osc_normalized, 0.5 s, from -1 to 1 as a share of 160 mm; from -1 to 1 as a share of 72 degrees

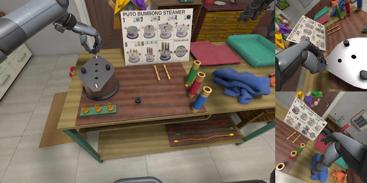R 495 -382 1162, 0 0 -100, 100 0 0, 96, tips 17 -13 122, 29 106 124, 6 107 125, -18 107 121. L 702 175 972, 0 0 -100, -42 91 0, 21, tips 16 -26 123, 25 -62 125, 6 -65 124, -13 -57 121. Camera 126 -5 1326, 64 -4 -77, -6 -100 0

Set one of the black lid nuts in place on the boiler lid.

[0.000, 0.000, 0.000, 0.000, 0.000, 0.000, -1.00, 0.000, 0.000, 0.000, 0.000, 0.000, 0.000, 0.000, 0.000, 0.000, 0.000, 0.000, 0.000, 0.004, -0.015, -0.065, -0.004, 0.001, 0.000, 0.87, 0.000, 0.000, 0.000, 0.000, 0.000, 0.000, 0.000, 0.000, 0.000, 0.000, 0.000, 0.000]
